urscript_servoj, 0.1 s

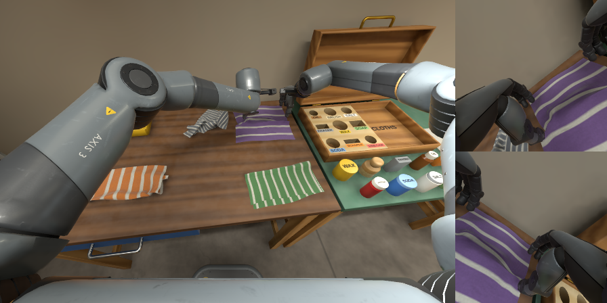R joints 88 54 -109 57 -77 31 -159, 744 -251 931, 1 -1 -100, 100 2 1, 55, tips 17 11 124, 27 82 124, 6 82 124, -16 83 121. L joints 98 12 -114 58 76 -48 88, 732 -66 932, 2 0 -100, -99 -11 -2, 56, tips 17 -10 124, 27 -83 125, 6 -83 125, -16 -82 121. Torso joints 667. Base. Head 0 52. Camera 126 0 1415, 62 0 -79, 0 -100 0
servoj([1.5291, 0.9497, -1.8945, 0.9953, -1.3455, 0.5448, -2.7782]) # right
rq_move(110) # right
set_thumb([0.017, 0.011, 0.124]) # right
set_index([0.027, 0.082, 0.124]) # right
set_middle([0.006, 0.082, 0.124]) # right
set_ring([-0.016, 0.083, 0.121]) # right
servoj([1.7146, 0.2179, -1.9952, 1.0111, 1.3218, -0.8446, 1.5383]) # left
rq_move(107) # left
set_thumb([0.017, -0.010, 0.124]) # left
set_index([0.027, -0.083, 0.125]) # left
set_middle([0.006, -0.083, 0.125]) # left
set_ring([-0.016, -0.082, 0.121]) # left
set_torso([0.667])
set_base([0.000, 0.000, 0.0000])
set_head([0.0022, 0.9074])

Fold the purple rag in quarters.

servoj([1.4964, 0.9227, -1.8870, 0.9576, -1.3367, 0.5336, -2.7953]) # right
set_middle([0.006, 0.082, 0.125]) # right
set_ring([-0.015, 0.083, 0.121]) # right
servoj([1.6760, 0.1882, -1.9923, 0.9538, 1.3236, -0.8300, 1.5163]) # left
rq_move(106) # left
set_thumb([0.017, -0.011, 0.124]) # left
set_base([0.000, 0.000, 0.0003])
set_head([0.0044, 0.9065])
